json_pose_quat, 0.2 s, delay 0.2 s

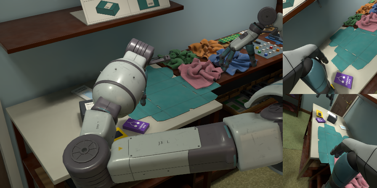R 683 -340 961, -3 -5 -100, 49 87 -5, 119, tips 21 -14 152, 30 130 154, 6 130 154. L 708 214 1002, -1 -2 -100, -95 30 1, 75, tips 21 7 154, 21 -123 155, 8 -54 93. Base. Camera -287 881 1732, 70 -48 -52, -57 -82 -2
{"right": {"position": [0.683, -0.340, 0.961], "rotation": [0.006, -0.255, -0.966, 0.026], "gripper": 0.119, "thumb": [0.021, -0.014, 0.152], "index": [0.030, 0.130, 0.154], "middle": [0.006, 0.130, 0.154]}, "left": {"position": [0.708, 0.214, 1.002], "rotation": [0.011, 0.593, -0.805, 0.004], "gripper": 0.075, "thumb": [0.021, 0.007, 0.154], "index": [0.021, -0.123, 0.155], "middle": [0.008, -0.054, 0.093]}, "base": [0.000, 0.000, 0.000]}

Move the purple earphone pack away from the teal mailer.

{"right": {"middle": [0.006, 0.130, 0.155]}, "left": {"position": [0.719, 0.211, 0.967], "rotation": [0.021, 0.489, -0.872, 0.011], "gripper": 0.068, "thumb": [0.022, 0.002, 0.153], "index": [0.022, -0.117, 0.154], "middle": [0.008, -0.054, 0.092]}}
